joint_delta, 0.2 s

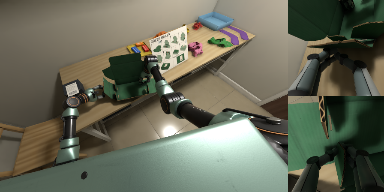R joints 40 -6 55 6 -92 -84, 632 -137 21, 6 18 -98, 3 98 19, 0, tips 0 -1 142, 12 14 148, -12 10 147. L joints 5 13 97 55 -58 -10, 592 170 84, 63 -59 -50, -72 -20 -67, 0, tips 0 4 143, 12 -4 145, -12 -3 146. Torso joints 703. Base. Camera 120 -15 670, 51 -12 -85, -23 -97 0

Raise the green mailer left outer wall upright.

R498498509496489500500t500517490i500476489m500479490 L490476510488494496500t500501500i500500500m500501500 B500500500
